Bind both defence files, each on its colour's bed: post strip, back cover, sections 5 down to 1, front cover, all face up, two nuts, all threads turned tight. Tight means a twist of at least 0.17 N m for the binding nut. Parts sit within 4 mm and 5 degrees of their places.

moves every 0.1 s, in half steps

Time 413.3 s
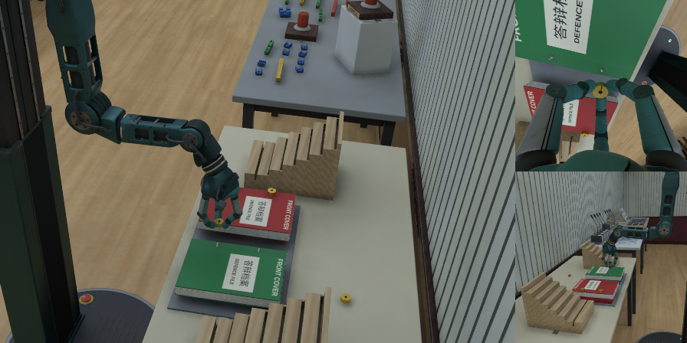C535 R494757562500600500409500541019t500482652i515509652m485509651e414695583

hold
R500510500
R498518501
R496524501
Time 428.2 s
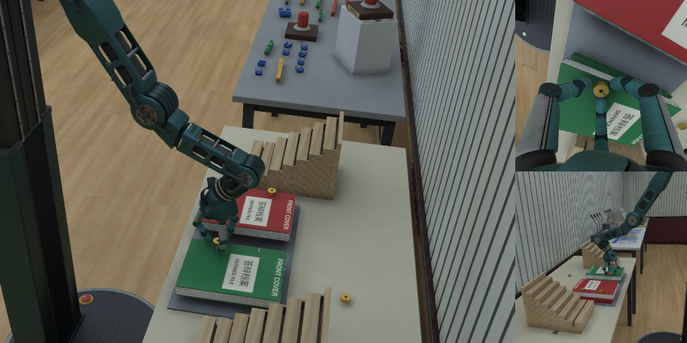C535 R494770559500600500599500486033t500475652i521512652m479512652e455682571

R501498502500378500500
R500500500500378500500
R500500500498378501500
R498500501498378501500
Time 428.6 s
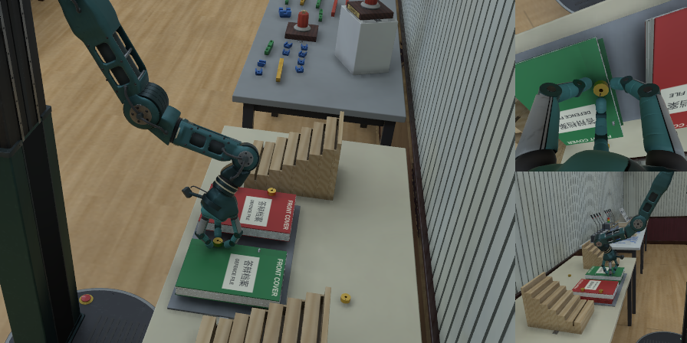C535 R494770559500600500573500568033t500475652i521512652m479512652e449686578

R498500501500378500500
R498500501500378500500
R498500501500378500500
R498500501500378500500
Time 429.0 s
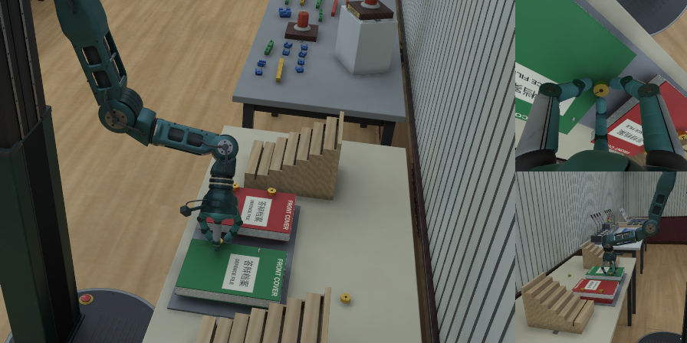C535 R494770559499600500494500600033t500475652i521512652m479512652e433692581

R498502501501380497500
R497502499501384497500
R499502498501396497500
R500502500500412500500
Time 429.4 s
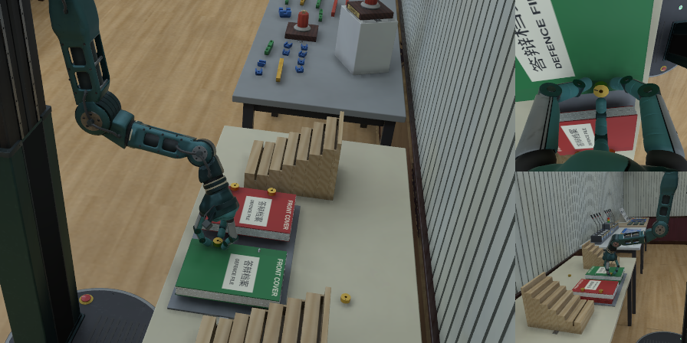C535 R494771559499600500424499565033t500475652i521512652m479512652e419694582

R500502500500420500500
R500500500499444498500
R501500497499474498500
hold
